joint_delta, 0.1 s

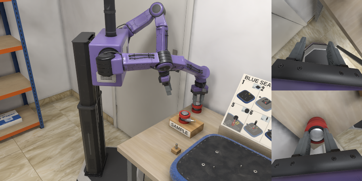R joints 94 -13 40 43 115 72 94, 585 25 65, 0 0 -100, -95 -30 0, 36. L joints 130 9 29 128 60 36 105, 405 106 95, 30 -3 -95, -8 -100 1, 55. Torso joints 763. Base. Camera 324 -1366 883, -9 88 -47, 100 10 0

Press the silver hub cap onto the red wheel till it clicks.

R486495497484499499495491 L499500499496507497493500 B500500500
